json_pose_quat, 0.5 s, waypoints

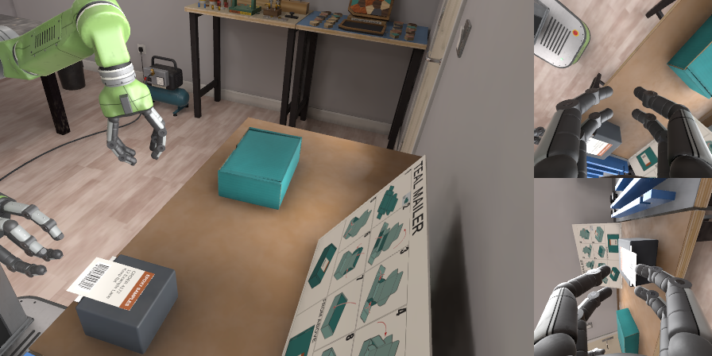R 426 -71 118, 95 0 -30, -30 0 -95, 33, tips 18 -25 147, 18 25 147, -18 25 147, -18 -25 147. L 452 181 170, 17 2 -99, 78 61 14, 29, tips 19 22 147, 18 -22 147, -18 -23 146, -18 22 146. Base. Camera 866 -388 593, -21 79 -58, 95 29 6
{"right": {"position": [0.426, -0.071, 0.118], "rotation": [0.417, -0.571, 0.569, -0.420], "gripper": 0.033, "thumb": [0.018, -0.025, 0.147], "index": [0.018, 0.025, 0.147], "middle": [-0.018, 0.025, 0.147], "ring": [-0.018, -0.025, 0.147]}, "left": {"position": [0.452, 0.181, 0.170], "rotation": [0.071, 0.439, 0.895, 0.044], "gripper": 0.029, "thumb": [0.019, 0.022, 0.147], "index": [0.018, -0.022, 0.147], "middle": [-0.018, -0.023, 0.146], "ring": [-0.018, 0.022, 0.146]}, "base": [0.000, 0.000, 0.000]}

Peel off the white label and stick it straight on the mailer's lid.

{"right": {"position": [0.460, -0.060, 0.077], "rotation": [0.497, -0.511, 0.502, -0.490], "gripper": 0.017, "thumb": [0.018, -0.015, 0.147], "index": [0.018, 0.016, 0.147], "middle": [-0.018, 0.016, 0.147], "ring": [-0.018, -0.016, 0.147]}}
